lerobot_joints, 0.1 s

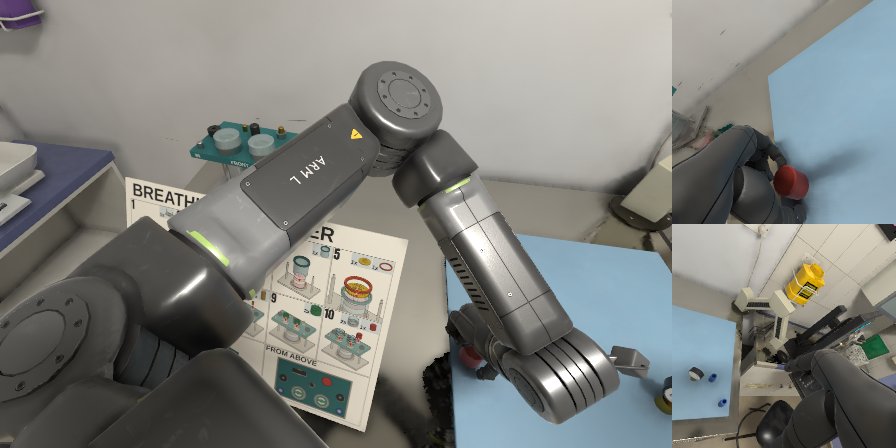R joints 122 65 -61 94 90 -115 28, 366 -388 483, 0 0 -100, 100 0 0, 96, tips 15 -12 123, 21 106 124, 4 106 125, -13 107 122, -28 104 102. L joints 99 4 -118 113 69 -94 152, 367 26 37, 0 0 -100, -75 -66 0, 33, tips 15 -12 125, 15 -77 125, 6 -43 74, -10 -40 66, -22 -39 60. Torso joints 378. Base. Head 41 45. Camera 54 51 550, 53 47 -71, 66 -75 0
{"right_j1.pos": 122.0, "right_j2.pos": 65.1, "right_j3.pos": -60.6, "right_j4.pos": 94.1, "right_j5.pos": 89.5, "right_j6.pos": -114.8, "right_j7.pos": 28.3, "right_grip.pos": 100, "right_thumb_x.pos": 15.0, "right_thumb_y.pos": -12.1, "right_thumb_z.pos": 123.1, "right_index_x.pos": 21.1, "right_index_y.pos": 105.7, "right_index_z.pos": 124.2, "right_middle_x.pos": 4.0, "right_middle_y.pos": 106.3, "right_middle_z.pos": 125.3, "right_ring_x.pos": -12.5, "right_ring_y.pos": 106.7, "right_ring_z.pos": 121.6, "right_little_x.pos": -28.1, "right_little_y.pos": 104.4, "right_little_z.pos": 102.2, "left_j1.pos": 99.0, "left_j2.pos": 4.3, "left_j3.pos": -118.0, "left_j4.pos": 112.8, "left_j5.pos": 69.5, "left_j6.pos": -93.7, "left_j7.pos": 152.4, "left_grip.pos": 34, "left_thumb_x.pos": 15.2, "left_thumb_y.pos": -12.1, "left_thumb_z.pos": 124.6, "left_index_x.pos": 14.8, "left_index_y.pos": -77.1, "left_index_z.pos": 125.3, "left_middle_x.pos": 6.4, "left_middle_y.pos": -43.3, "left_middle_z.pos": 74.1, "left_ring_x.pos": -10.1, "left_ring_y.pos": -40.3, "left_ring_z.pos": 65.9, "left_little_x.pos": -21.6, "left_little_y.pos": -39.1, "left_little_z.pos": 59.5, "t1.pos": 377.5, "forward.pos": 0.0, "left.pos": 0.0, "turn_left.pos": 0.0, "pan.pos": 41.2, "tilt.pos": 45.1}

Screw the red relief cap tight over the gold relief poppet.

{"right_j1.pos": 122.0, "right_j2.pos": 65.1, "right_j3.pos": -60.6, "right_j4.pos": 94.1, "right_j5.pos": 89.5, "right_j6.pos": -114.8, "right_j7.pos": 28.3, "right_grip.pos": 100, "right_thumb_x.pos": 14.9, "right_thumb_y.pos": -12.0, "right_thumb_z.pos": 123.1, "right_index_x.pos": 21.1, "right_index_y.pos": 105.6, "right_index_z.pos": 124.3, "right_middle_x.pos": 3.9, "right_middle_y.pos": 106.3, "right_middle_z.pos": 125.3, "right_ring_x.pos": -12.6, "right_ring_y.pos": 106.7, "right_ring_z.pos": 121.6, "right_little_x.pos": -28.2, "right_little_y.pos": 104.3, "right_little_z.pos": 102.2, "left_j1.pos": 99.0, "left_j2.pos": 4.3, "left_j3.pos": -118.0, "left_j4.pos": 112.7, "left_j5.pos": 69.5, "left_j6.pos": -93.7, "left_j7.pos": 152.3, "left_grip.pos": 28, "left_thumb_x.pos": 15.2, "left_thumb_y.pos": -15.3, "left_thumb_z.pos": 124.5, "left_index_x.pos": 14.8, "left_index_y.pos": -72.1, "left_index_z.pos": 125.2, "left_middle_x.pos": 6.4, "left_middle_y.pos": -44.0, "left_middle_z.pos": 73.5, "left_ring_x.pos": -10.1, "left_ring_y.pos": -40.3, "left_ring_z.pos": 66.0, "left_little_x.pos": -21.0, "left_little_y.pos": -39.1, "left_little_z.pos": 59.0, "t1.pos": 377.4, "forward.pos": 0.0, "left.pos": 0.0, "turn_left.pos": 0.0, "pan.pos": 41.2, "tilt.pos": 45.1}
